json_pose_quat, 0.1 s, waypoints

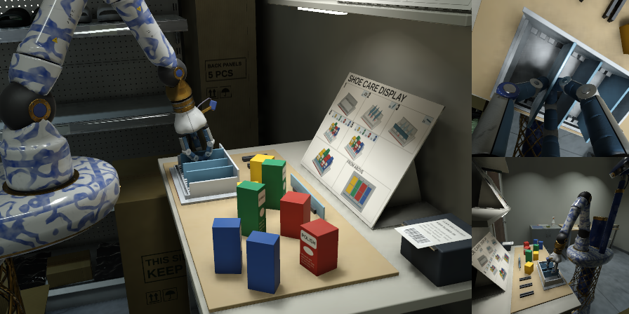R 476 105 930, 26 1 -97, -19 -98 -6, 1, tips 0 -11 146, 6 4 146, -6 4 145. Base. Camera 62 -1067 1388, 38 86 -35, 91 -42 -4
{"arm": {"position": [0.476, 0.105, 0.930], "rotation": [0.018, -0.986, 0.100, -0.130], "gripper": 0.001, "thumb": [0.000, -0.011, 0.146], "index": [0.006, 0.004, 0.146], "middle": [-0.006, 0.004, 0.145]}, "base": [0.000, 0.000, 0.000]}

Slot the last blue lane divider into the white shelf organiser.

{"arm": {"position": [0.476, 0.106, 0.923], "rotation": [0.016, -0.986, 0.100, -0.133], "gripper": 0.000, "thumb": [0.000, 0.003, 0.139], "index": [-0.004, -0.007, 0.138], "middle": [0.007, -0.008, 0.135]}}
